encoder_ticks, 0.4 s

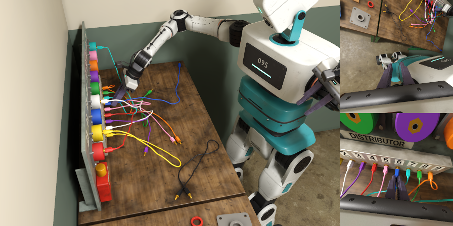R joints 80 69 -93 99 54 -57 59, 577 -436 62, 55 -17 -82, -29 -96 1, 7. L joints 134 86 -69 138 154 -101 77, 160 222 340, 4 -41 -91, 4 -91 41, 28. Torso joints 386. Base. Camera 896 660 953, -37 -66 -65, -87 49 0
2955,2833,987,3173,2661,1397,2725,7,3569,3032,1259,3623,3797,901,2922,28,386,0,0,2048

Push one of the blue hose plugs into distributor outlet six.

2949,2824,992,3134,2641,1438,2720,9,3564,3023,1254,3619,3789,905,2922,29,386,0,0,2048
